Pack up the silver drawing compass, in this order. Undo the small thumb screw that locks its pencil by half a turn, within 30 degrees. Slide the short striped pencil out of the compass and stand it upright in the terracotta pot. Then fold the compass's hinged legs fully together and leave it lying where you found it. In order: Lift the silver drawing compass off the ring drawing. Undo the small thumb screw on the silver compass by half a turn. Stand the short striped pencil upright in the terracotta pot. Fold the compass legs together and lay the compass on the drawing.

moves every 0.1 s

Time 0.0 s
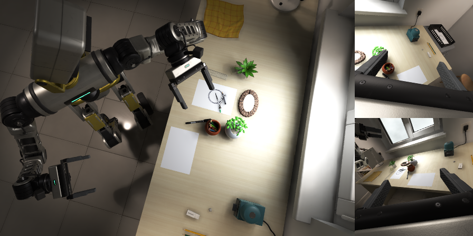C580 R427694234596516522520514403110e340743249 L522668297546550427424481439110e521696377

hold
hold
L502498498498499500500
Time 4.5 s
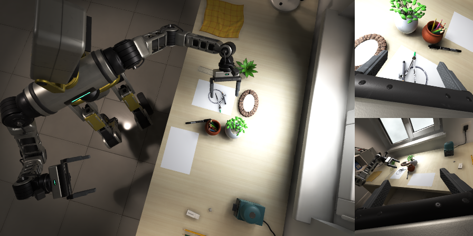C580 R427695234596516522520514403110e340743249 L560744322505564423400500494110e492726392

hold
L499507494500500500460
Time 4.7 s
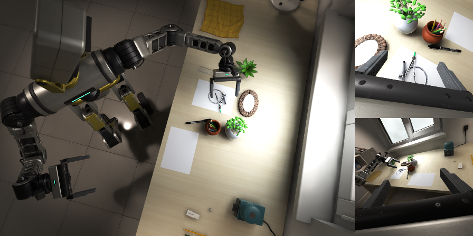C580 R427694234596516522520514403110e340743249 L560744322505564423400500494110e492726392

L498514488500500500460
L498518485500500500460
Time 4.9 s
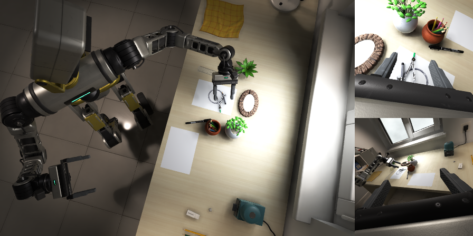C580 R427695234596516522520514403110e340743249 L559748319505564424400500494069e492727391

L498519485500500500460
L497520485500500500468
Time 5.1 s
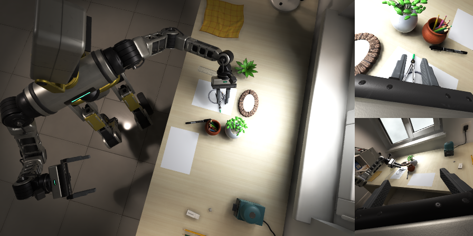C580 R427694234596516522520514403110e340743249 L559752315505564424400500494027e492728390

L498521486
L499520489
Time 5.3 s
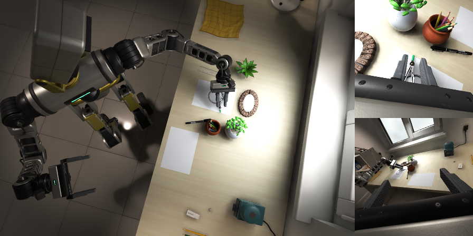C580 R427694234596516522520514403110e340743249 L558757312505564424400500494027e492730388

L500518493
L500513496
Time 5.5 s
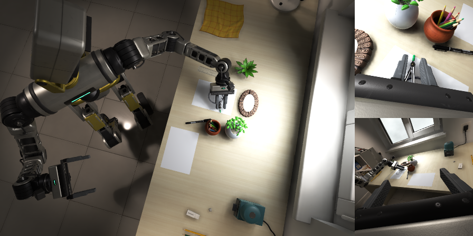C580 R427694234596516522520514403110e340743249 L558761311505564424400500494027e492731387

L500509498
L500504500
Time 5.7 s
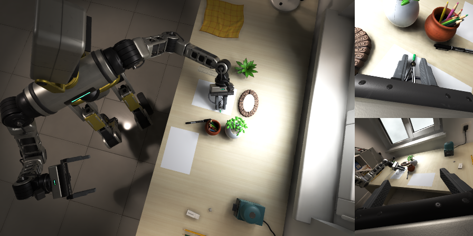C580 R427694234596516522520514403110e340743249 L558762311505564424400500494027e492731387

L500501500
hold
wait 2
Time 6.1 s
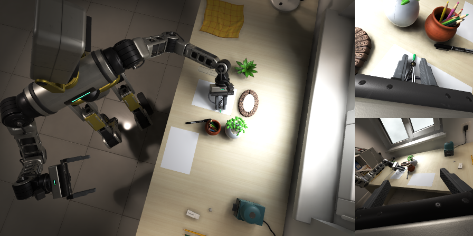C580 R427694234596516522520514403110e340743249 L558762311505564423400500494027e492731386

L500501500500500500490
L500501500500500500490
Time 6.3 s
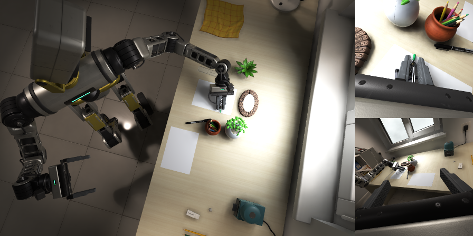C580 R427694234596516522520514403110e340743249 L558762311505564423400500494017e492731386

L500501500500500500491
L500501500500500500491
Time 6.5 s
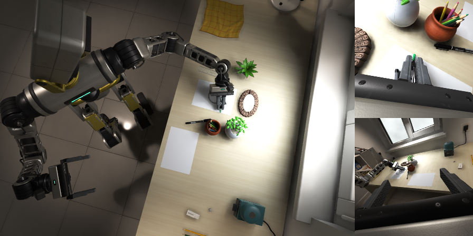C580 R427694234596516522520514403110e340743249 L558762311505564423400500494011e492732386

L500501500500500500494
L500501500500500500494
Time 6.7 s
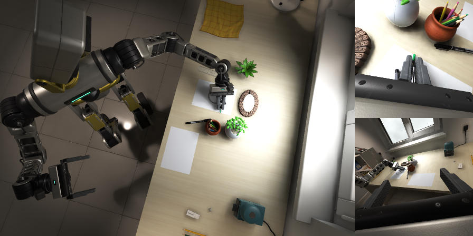C580 R427694234596516522520514403110e340743249 L558762311505564423400500494011e492732386

L500501500501500500495
hold
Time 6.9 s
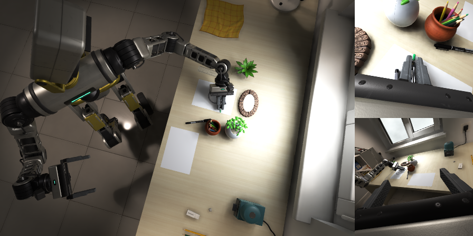C580 R427694234596516522520514403110e340743249 L558762311505564424400500494011e492732387

hold
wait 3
L500487500500501500500
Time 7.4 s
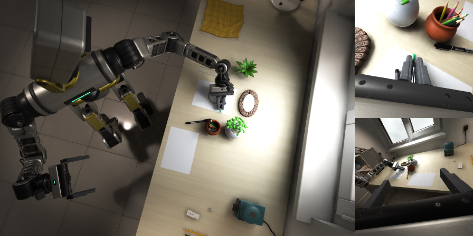C580 R427694234596516522520514403110e340743249 L558762311505564424400500494011e492731387

L499473499499503498500
L497464496498508495500
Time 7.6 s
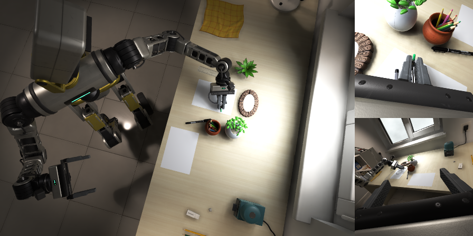C580 R427694234596516522520514403110e340743249 L558756311504564423400502496011e493730388

L494462495497512492500
L493462493496514490500
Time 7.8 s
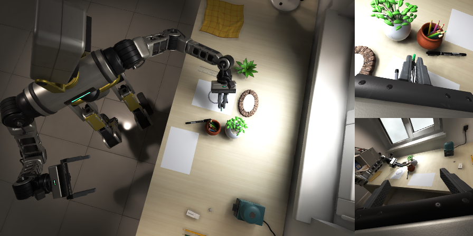C580 R427694234596516522520514403110e340743249 L557748310501562422400507504011e495728388

L492465492496515490500
L489471489496516490500
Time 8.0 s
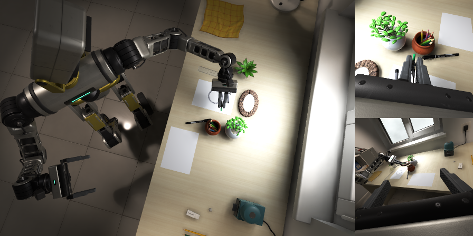C580 R427694234596516522520514403110e340743249 L555740308497560420402515515011e497726388

L487476487496515490500
L485482484496515490500
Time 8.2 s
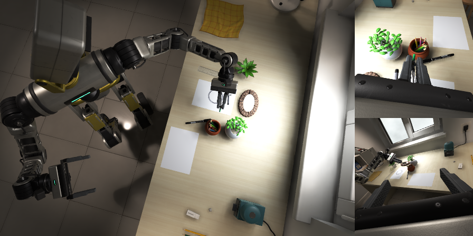C580 R427694234596516522520514403110e340743249 L552735305492558419406523526011e499725387

L483486482496515490500
L481490480496515490500
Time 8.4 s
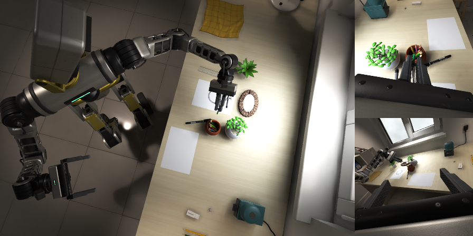C580 R427694234596516522520514403110e340743249 L549732301488557419412531535011e500725386

R501500500500500501460 L479492479496515490500
R506501498503501503460 L478494478496515490500
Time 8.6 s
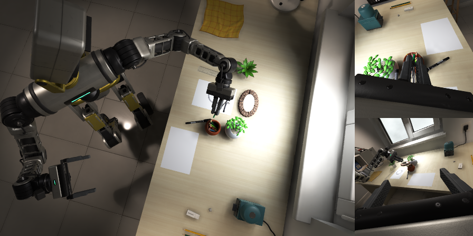C580 R428694234596516522520514403108e340743249 L544730296483556419419539544011e502725384

R512501496506503506460 L478496478496515490500
R518501494508504510460 L478497478496515490500e506503489
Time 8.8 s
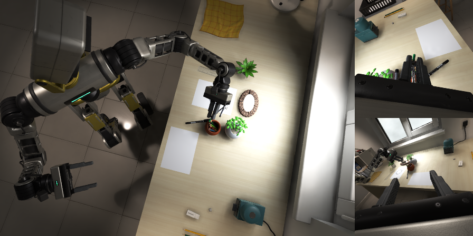C580 R430695233596519521518519403068e341741246 L539729291478555420428546552011e503725383

R522502493510505512460 L477498478496515490500
R524502493511506513486 L477498477496515490500
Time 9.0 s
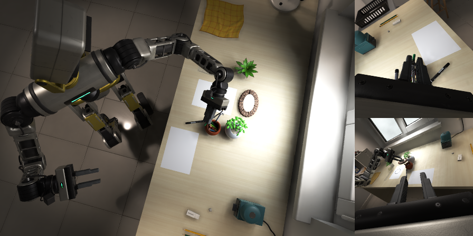C580 R435695232594527520512527405028e344738240 L534729286473555421439553558011e505725380

R524502493511506513500 L477498477496515490500
R524502493511506513500 L477499477496515490500
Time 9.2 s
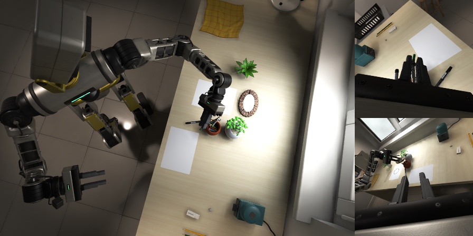C580 R440696231592535518505536407025e348734235 L529728281468555423450559563011e507725377

R523502493511506513500 L477500477496515490500
R523501494510505513500 L477501478496515490500
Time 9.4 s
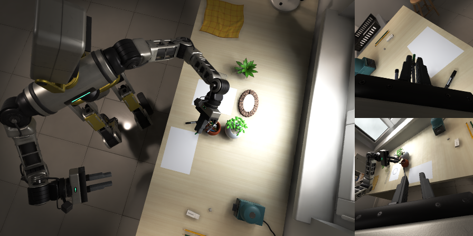C580 R446696229589542517497544410025e354730230 L524728276463556425462564567011e509724374

R523501494510505513500 L478501478496515490500
R523502494511506513500 L478501477496514490500
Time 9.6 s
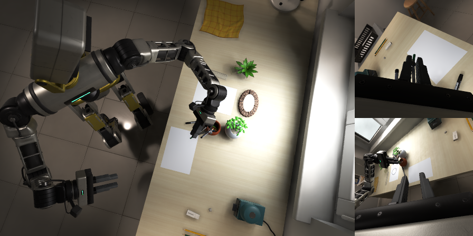C580 R451696228585550518489550414025e360725226 L519729271459556428475569568011e511724370

R523502494511506513500 L477502477496514490500
R523501494511505513500 L477502477496515490500
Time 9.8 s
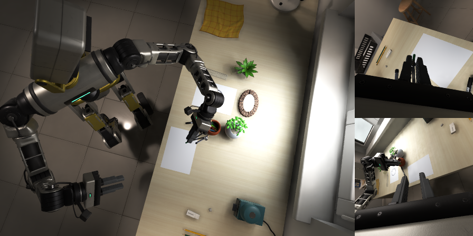C580 R456697227580557519479555419025e366721224 L514729266456558431488572568011e513724366

R523501494511505513500 L477503477496515490500
R523501494511506513500 L477503477496515490500
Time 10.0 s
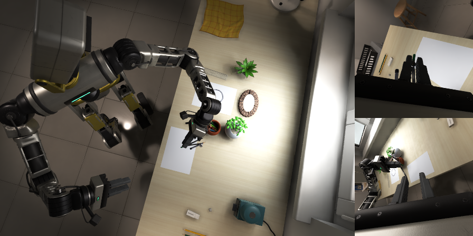C580 R461697225575563521471560425025e373716222 L509730261453560435502574567011e515724360

R523501494511506513500 L477504477496515490500
R523501494511505513500e531480500 L478504477496515490500
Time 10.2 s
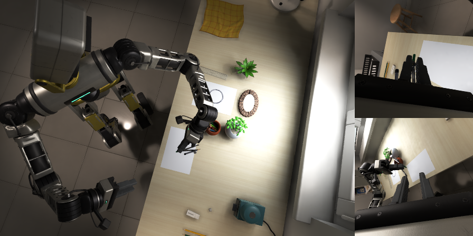C580 R466697224569569523461562432025e379711221 L504731255450562439515576564011e516725353

R523501495510505513500 L477504477496515490500
R524503496510506513500 L477504477496515490500
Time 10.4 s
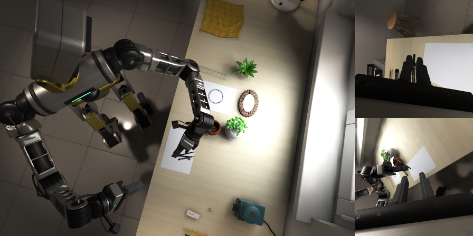C580 R471698223563573527453563438025e386707222 L499732250448564443529576559011e516726346

R525505497510506513500 L478505477496514490500
R528510499511506512500 L478505478496514490500e494503468
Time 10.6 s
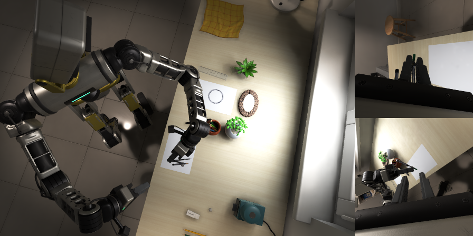C580 R477699222556577530443562446025e392701223 L494733245447566447541575553011e515727339

R530514502510505512500 L479504479496514491500
R529521506508504510500 L483504482497511492500
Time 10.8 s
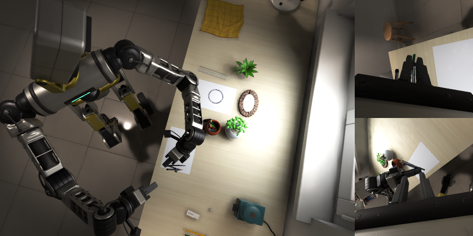C580 R483702223550580534436560453025e399697226 L490734240446569451551573546011e514727332

R527525509506504507500 L488503487498508494500
R521525509 L493501494499504497500
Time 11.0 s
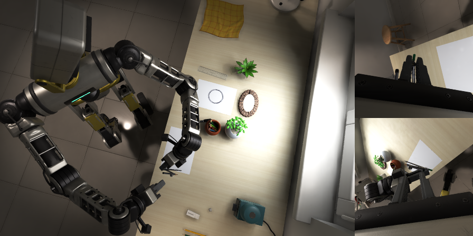C580 R489707225546581537431559458025e404695229 L487735237446571454558571541011e513727328

R514520508501501501500 L498500498
R507511505
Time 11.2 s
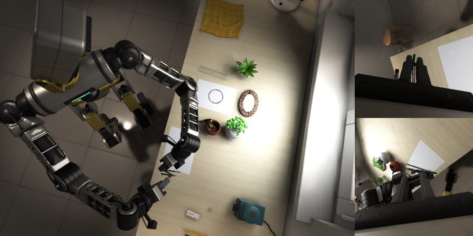C580 R493712227545581538430558459025e406696231 L486735237447571454559570540011e513726327

hold
hold
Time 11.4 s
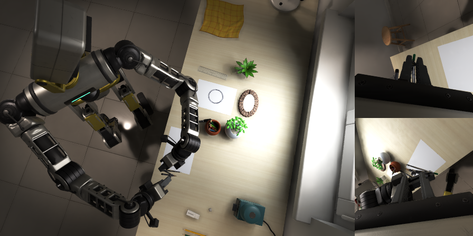C580 R493713227545581538430558459025e407696231 L486735237447571454558570540011e513726327

hold
R505507503499499499500
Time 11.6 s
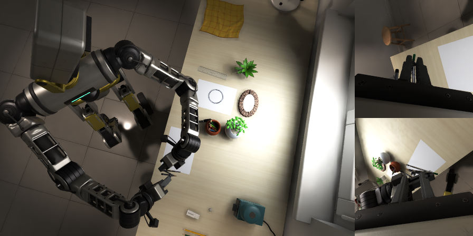C580 R493713227545581537430558459025e407697231 L486735237447571454558570540011e513726327

R509513507499498499500
R508514507
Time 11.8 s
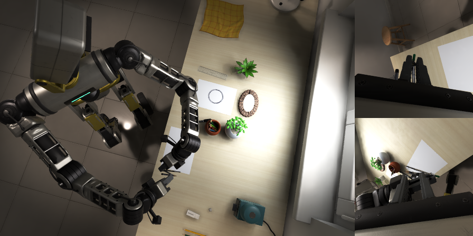C580 R496716229545581538431558457025e408698232 L486735237447571454558570540011e513726327

R506510505
R503505503
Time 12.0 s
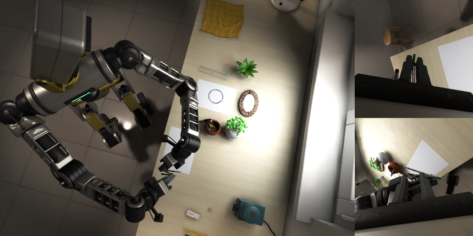C580 R497718230545581538431559457025e408698233 L486735237447571454558570540011e513726327

hold
hold
hold
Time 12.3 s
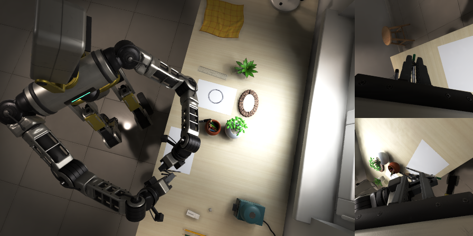C580 R497718230545581538431559457025e408699233 L486735237447571454558570540011e513726327

R500500500500500499475
hold
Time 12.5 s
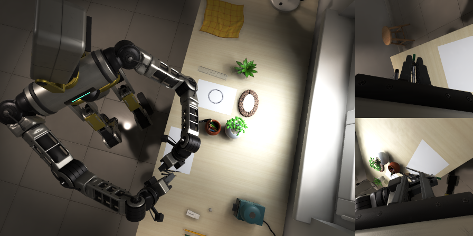C580 R497718230546581538431559457025e408699233 L486735237447571454558570540011e513726327

hold
hold
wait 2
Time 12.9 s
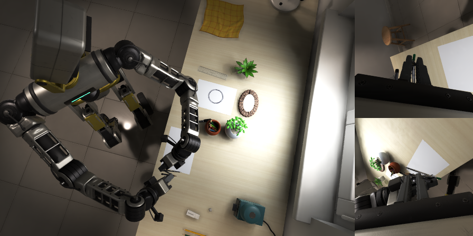C580 R497718230546580538432559457012e408699233 L486735237447571454558570540011e513726327

L500500500500500500510
hold
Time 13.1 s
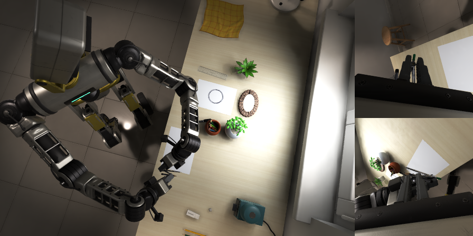C580 R497718230546580538432559457012e408699233 L486735237447571454558570540021e513726327

hold
hold
L499499504
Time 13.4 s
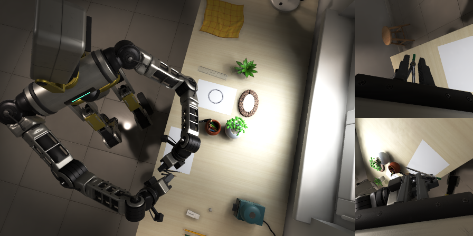C580 R497718230546580538432559457012e408699233 L486735237447571454558570540021e513726327

L499496510
R500500500502503502500 L495488510499499500500
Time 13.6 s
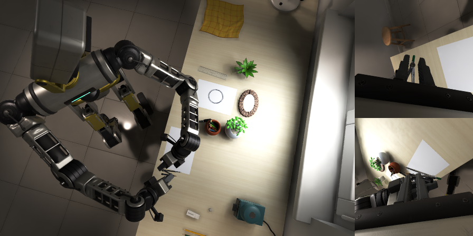C580 R497718230546580538432559457012e408699233 L486734239447571454558570540021e514726329

R500500500505510505500 L488476503497498500500
R500500500510518509500 L490473501495496500493
